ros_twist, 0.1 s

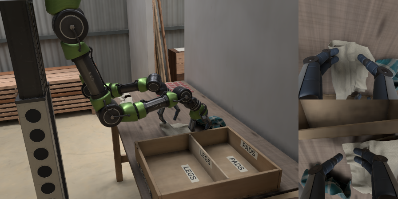R 633 -169 45, 14 0 -99, -99 0 -14, 26, tips 0 -22 145, 12 21 147, -12 21 147. L 537 29 51, 4 0 -100, 100 5 4, 46, tips 0 32 146, 12 -31 147, -12 -31 147. Base. Camera 96 -1283 685, 23 91 -35, 96 -26 -4

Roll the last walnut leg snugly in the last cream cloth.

right_twist: {linear: {x: 0.004, y: -0.003, z: 0.027}, angular: {x: 0.00, y: 0.00, z: 0.00}}
right_gripper: {position: 0.027}
right_thumb: {thumb_x: 0.000, thumb_y: 0.000, thumb_z: 0.000}
right_index: {index_x: 0.000, index_y: 0.000, index_z: 0.000}
right_middle: {middle_x: 0.000, middle_y: 0.000, middle_z: 0.000}
left_twist: {linear: {x: 0.000, y: 0.000, z: 0.000}, angular: {x: 0.00, y: 0.00, z: 0.00}}
left_gripper: {position: 0.046}
left_thumb: {thumb_x: 0.000, thumb_y: 0.000, thumb_z: 0.000}
left_index: {index_x: 0.000, index_y: 0.000, index_z: 0.000}
left_middle: {middle_x: 0.000, middle_y: 0.000, middle_z: 0.000}
cmd_vel: {linear: {x: 0.000, y: 0.000}, angular: {z: 0.00}}
